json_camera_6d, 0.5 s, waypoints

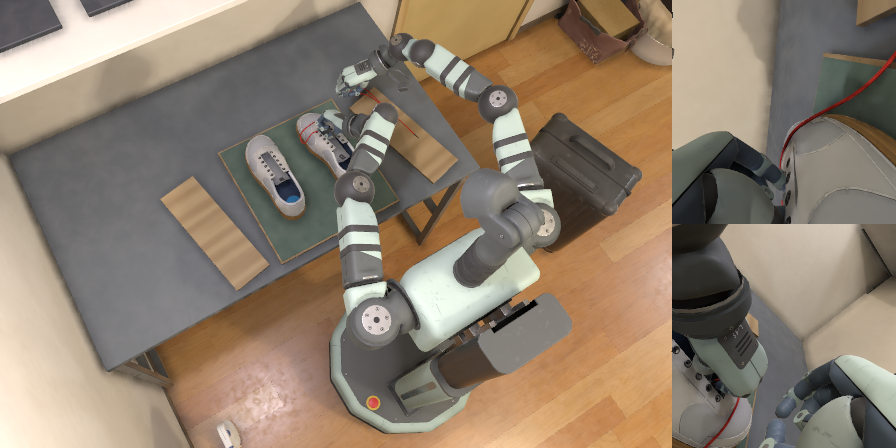R 27 -347 1561, -33 44 83, -90 13 -43, 0, tips 15 31 90, 16 48 92, 6 36 63, -8 34 56. L -38 -252 1606, -58 44 69, 44 88 -20, 1, tips 12 -29 105, 13 -50 105, 5 -37 63, -8 -34 55. Base. Camera 2260, 6 -35 -94
{"right": {"position": [0.027, -0.347, 1.561], "rotation": [0.295, 0.888, -0.352, -0.896, 0.129, -0.425], "gripper": 0.000, "thumb": [0.015, 0.031, 0.090], "index": [0.016, 0.048, 0.092], "middle": [0.006, 0.036, 0.063], "ring": [-0.008, 0.034, 0.056]}, "left": {"position": [-0.038, -0.252, 1.606], "rotation": [0.690, -0.187, 0.699, 0.439, 0.876, -0.198], "gripper": 0.001, "thumb": [0.012, -0.029, 0.105], "index": [0.013, -0.050, 0.105], "middle": [0.005, -0.037, 0.063], "ring": [-0.008, -0.034, 0.055]}, "base": [0.000, 0.000, 0.000]}

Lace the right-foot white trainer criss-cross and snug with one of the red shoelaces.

{"right": {"position": [0.027, -0.347, 1.561], "rotation": [0.294, 0.889, -0.352, -0.896, 0.129, -0.425], "gripper": 0.000, "thumb": [0.015, 0.031, 0.090], "index": [0.016, 0.048, 0.091], "middle": [0.006, 0.036, 0.063], "ring": [-0.008, 0.034, 0.055]}, "left": {"position": [-0.039, -0.252, 1.607], "rotation": [0.690, -0.187, 0.699, 0.440, 0.876, -0.199], "gripper": 0.000, "thumb": [0.012, -0.037, 0.104], "index": [0.013, -0.044, 0.105], "middle": [0.005, -0.037, 0.063], "ring": [-0.008, -0.034, 0.055]}, "base": [0.000, 0.000, 0.000]}
